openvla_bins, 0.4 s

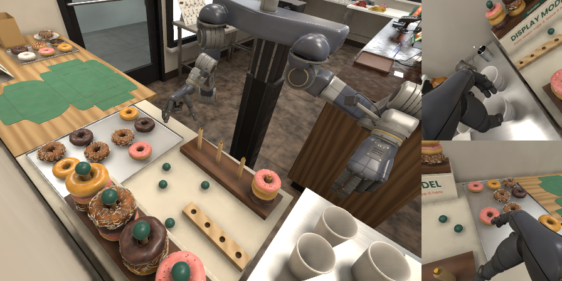R -120 -87 885, 3 97 24, -98 8 -21, 96, tips 15 -12 123, 24 104 125, 6 106 125, -10 40 66, -22 39 60. L 330 110 559, -10 72 68, 65 -48 60, 39, tips 15 -20 125, 24 -74 125, 6 -74 125, -10 -40 66, -21 -39 59. Base. Camera 689, 9 -72 -68

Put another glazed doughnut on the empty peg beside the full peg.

65 106 164 128 128 128 255 128 128 128 128 128 128 128 128 128 128 128 128 128 128 128 128 128 128 128 128 128 105 128 128 128 128 128 128 128 128 128 128 128 128 128 128 128 128 128 128
